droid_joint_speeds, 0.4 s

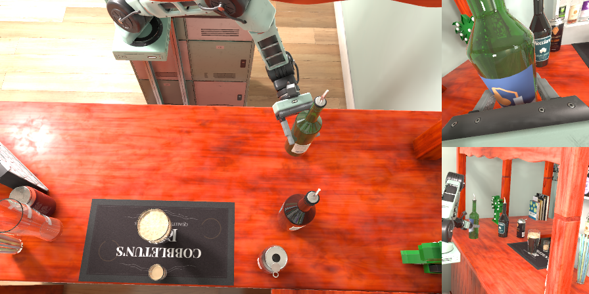R joints -62 51 13 110 -125 71 157, 570 397 101, 91 33 -26, 34 -94 0, 71. Torso joints 715. Camera 982 159 1038, -37 -1 -93, -3 100 0

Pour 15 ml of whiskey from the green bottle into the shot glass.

[0.00, 0.00, 0.00, -0.01, 0.01, 0.00, 0.00, 0.45, 0.000]
